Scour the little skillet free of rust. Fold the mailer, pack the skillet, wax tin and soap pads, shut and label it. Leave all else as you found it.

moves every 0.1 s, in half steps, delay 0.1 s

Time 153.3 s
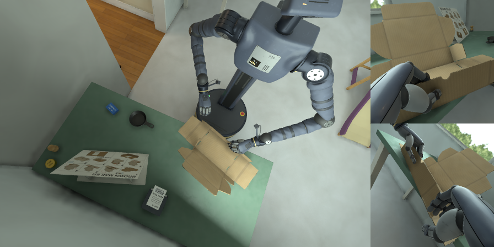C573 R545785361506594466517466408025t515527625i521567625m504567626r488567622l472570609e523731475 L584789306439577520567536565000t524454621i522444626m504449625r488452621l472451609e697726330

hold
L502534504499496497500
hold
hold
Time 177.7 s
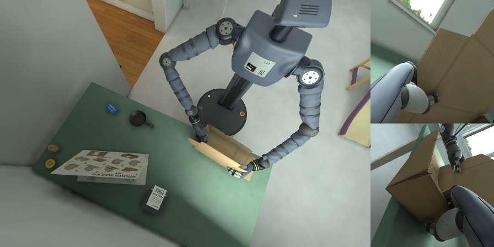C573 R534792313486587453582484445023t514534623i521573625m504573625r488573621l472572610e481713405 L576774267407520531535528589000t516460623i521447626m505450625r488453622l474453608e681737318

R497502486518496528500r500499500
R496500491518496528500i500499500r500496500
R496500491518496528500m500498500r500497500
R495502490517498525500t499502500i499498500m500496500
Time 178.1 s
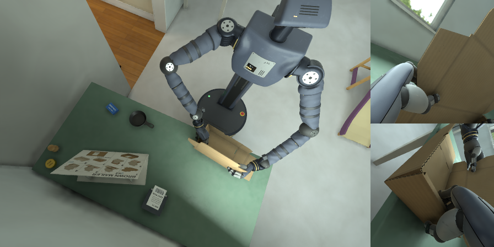C573 R533792311469588463585508447027t514533623i522575625m504574625r488572621l472574610e484700389 L576774267407520531535528589000t516460623i521447626m505450625r488453622l474453608e681737318

R494502494511500516500
Ri499497500m500498500
R497504501t499503499
Rt500503499i500496500
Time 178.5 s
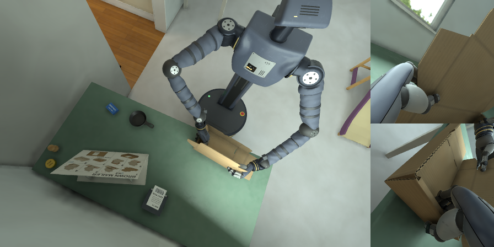C573 R532792311461587469584519449026t513533623i521576626m503572625r488571621l472574609e488693380 L576774267407520531535528589000t516460623i521447626m505451625r488454621l474453608e681737318

Rt502503499i500494499m501497499r500497500l500496500
Rt504516494i500487497m501493498
R498504499499500497500t505529487i499480495m501490497
Rt505532485i499479495m500489497
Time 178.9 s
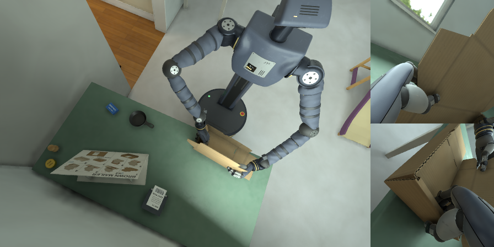C573 R532792310461587469584519449024t515534623i521574625m504571625r488569621l472570610e488693380 L576774267407520531535528589000t516460623i521447626m505451625r488454621l474453608e681737318

R499504502499500497500 Lt496470484m500513492
R503502499498500496500m500489497r500499500l500499500
R504502498496498495500t505528486i500482495m500490497r500497500l500498500
R505502496494498491500t504526487m500491497r500496500l500497500
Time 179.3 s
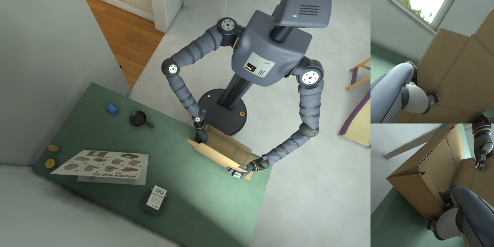C573 R531792311463587468584516448006t515543620i520564624m504564624r488568621l472570610e487694382 L576774267407520530535528589000t516460623i521447626m505451625r488454621l474453608e681737318

R505502496491500485500t503524488i500487496m500493498r500496500l500496500
R505502496490500482500m501493498
R505502496488498481500t503525488m501492498r500498500
R505504496488498481500m501491497r500495498l500498500
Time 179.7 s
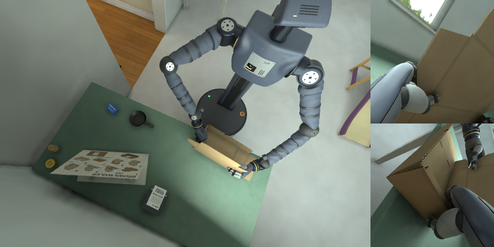C573 R531792311472588462585504448004t515544620i521563624m504563624r488564622l472566610e484698388 L576774267407520530535528589000t516460623i521447625m505451625r488454622l474453608e682737318

R505504496488500481500
R505504496489500484500t503524487m500491496r500494498
R505504496489498484500r500495498l501498499
R505506496488498481500l501497499
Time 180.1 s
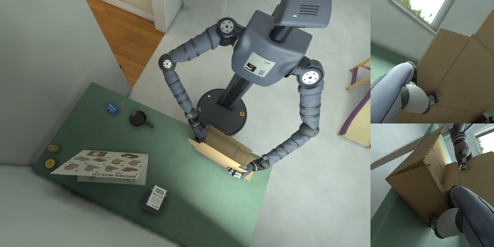C573 R531792311483588455585490448003t514544621i521562624m504563625r487564622l472566610e481705396 L576774267407520530535528589000t516460623i521447625m505451625r488454622l474453608e682737318

R503506495487500480500r501494498l501496499
R503506495487500480500i499490496l501496499
R503504495489500484500
R504504493493502489500l501495499
